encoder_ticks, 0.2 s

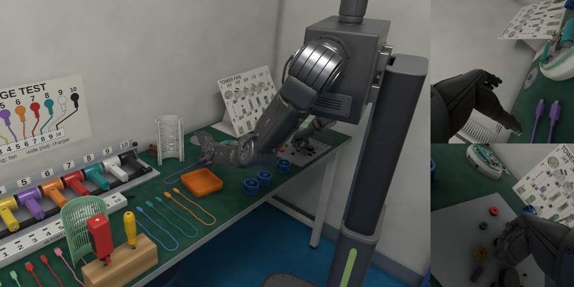R joints -46 52 -6 95 -6 -11 60, 234 -428 815, 0 0 -100, 100 -4 0, 0, tips 15 29 90, 16 46 92, 5 36 59, -8 35 52, -18 34 47. L joints 23 -4 -41 45 -8 14 -1, 565 -94 886, 65 -27 -71, -40 68 -62, 81, tips 13 10 103, 18 -89 104, 3 -90 105, -11 -90 102, -24 -88 86. Torso joints 915. Base. Camera -105 964 1582, 43 -76 -48, -86 -51 2
1528,2639,1978,3127,1975,1926,2735,0,15,29,90,16,46,92,5,36,59,-8,35,52,-18,34,47,2304,1999,1582,2563,1960,2203,2038,81,13,10,103,18,-89,104,3,-90,105,-11,-90,102,-24,-88,86,915,0,0,2048

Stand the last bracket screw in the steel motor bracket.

1508,2650,1993,3150,1980,1916,2739,0,15,32,89,16,44,91,5,36,60,-8,35,52,-18,34,47,2304,1999,1582,2564,1960,2203,2038,81,13,10,103,18,-89,104,3,-90,105,-11,-90,102,-24,-88,86,915,0,0,2048
